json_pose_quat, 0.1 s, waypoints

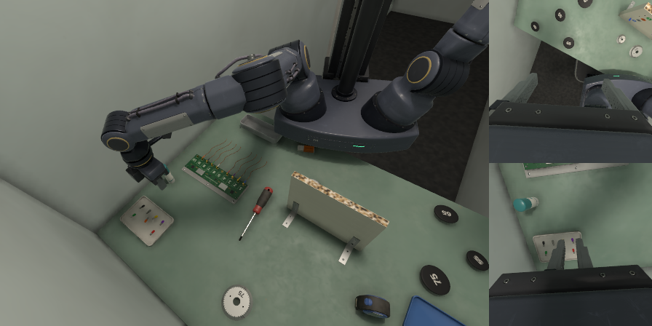R 474 -508 171, 0 1 -100, 41 91 0, 18. L 313 331 469, 0 0 -100, 0 -100 0, 110. Base. Camera 755 -134 770, -54 -20 -82, -24 97 -8
{"right": {"position": [0.474, -0.508, 0.171], "rotation": [0.002, -0.207, -0.978, -0.003], "gripper": 0.018}, "left": {"position": [0.313, 0.331, 0.469], "rotation": [0.001, -1.000, 0.000, 0.002], "gripper": 0.110}, "base": [0.000, 0.000, 0.000]}

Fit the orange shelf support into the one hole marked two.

{"right": {"position": [0.472, -0.507, 0.173], "rotation": [0.001, -0.207, -0.978, -0.002]}, "left": {"position": [0.310, 0.332, 0.469], "rotation": [0.000, -1.000, 0.000, 0.000]}}
